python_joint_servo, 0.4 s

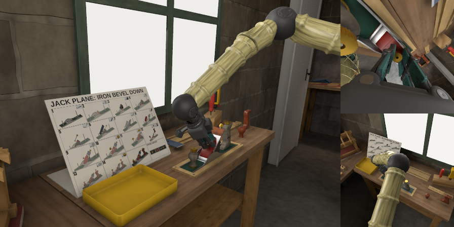R joints 111 18 37 82 -69 -95 -134, 780 -265 78, -35 -62 -71, 13 -78 61, 19. Torso joints 680. Base. Camera 773 658 426, 16 -95 -26, -98 -18 3
arm.servo_j([1.945, 0.307, 0.642, 1.423, -1.201, -1.656, -2.345])
arm.gripper.move(0.019)
torso.move(0.680)
base.move(0.000, 0.000, 0.000)

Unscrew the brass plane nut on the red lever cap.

arm.servo_j([1.946, 0.307, 0.641, 1.422, -1.201, -1.655, -2.348])
arm.gripper.move(0.029)
